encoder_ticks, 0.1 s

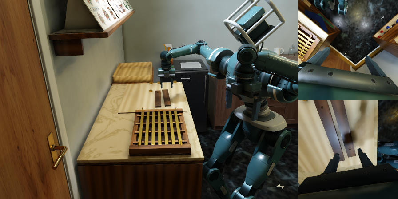R joints 77 114 -77 122 95 -88 -53, 245 -498 124, 1 0 -100, -87 49 0, 57. L joints 122 57 -94 102 -68 108 -132, 410 281 300, -1 0 -100, 0 100 0, 110. Torso joints 378. Base. Camera 1077 848 708, -42 -82 -39, -88 48 -4
2926,3349,1167,3433,3129,1051,1444,57,3431,2698,977,3211,1277,3280,546,110,378,0,0,2048

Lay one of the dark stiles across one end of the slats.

2938,3396,1141,3368,3130,1054,1319,57,3431,2698,977,3211,1277,3280,546,110,378,0,0,2048
